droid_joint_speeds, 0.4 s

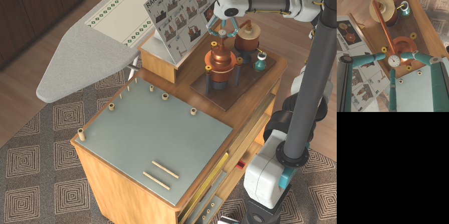R joints 122 77 -101 122 89 -106 -75, 479 -471 339, 14 -24 -96, -42 86 -27, 42, tips 0 -28 200, 24 14 200, -24 14 200. Torso joints 378. Base. Camera -146 678 1615, 37 -45 -81, -81 -58 -4

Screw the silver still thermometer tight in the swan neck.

[0.15, -0.03, -0.12, -0.21, 0.24, 0.03, -0.13, 0.75, 0.000, 0.000, 0.000, 0.000, 0.000, 0.000, 0.000, 0.000, 0.000, -0.001, 0.000, 0.000, 0.000]
